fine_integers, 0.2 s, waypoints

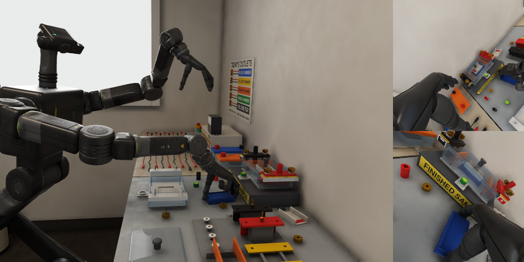R 713 -59 19, -1 0 -100, 91 42 -1, 95, tips 15 -9 124, 24 101 125, 6 102 125, -10 41 58, -21 40 53. L 587 145 386, 0 0 -100, -100 0 0, 96, tips 15 12 123, 21 -106 124, 4 -106 125, -13 -107 122, -28 -104 102. Base. Camera 760 -1038 442, -13 97 -19, 99 14 3
71258,-5870,1863,-16894,-26440,55,9537,1506,-907,12395,2375,10099,12472,605,10160,12541,-976,4058,5815,-2133,3962,5310,58706,14528,38602,-22214,22210,-5,9600,1506,1200,12308,2108,-10565,12424,400,-10619,12530,-1252,-10690,12154,-2813,-10437,10222,0,0,0

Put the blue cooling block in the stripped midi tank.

69855,-5791,8252,-15532,-27266,67,8111,1570,1556,12728,2272,8726,12676,600,9183,12568,-978,4150,5685,-2105,4019,5205,58706,14480,38608,-22223,22214,21,9600,1506,1200,12308,2108,-10565,12424,400,-10619,12530,-1252,-10690,12154,-2813,-10437,10222,1,0,0
